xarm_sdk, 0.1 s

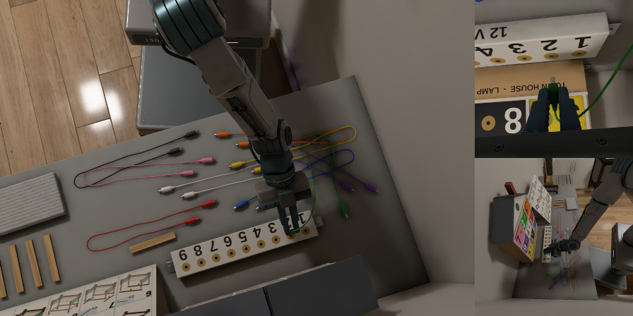R 621 276 84, 78 25 -58, -31 95 0, 10. Camera 726 166 1309, -21 -1 -98, -3 100 -1
arm.set_servo_cartesian([621.0, 276.0, 83.7, -179.5, 54.7, -161.6])
arm.set_gripper_position(81)

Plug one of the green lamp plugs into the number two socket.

arm.set_servo_cartesian([621.1, 276.1, 80.5, -179.5, 54.7, -161.6])
arm.set_gripper_position(0)
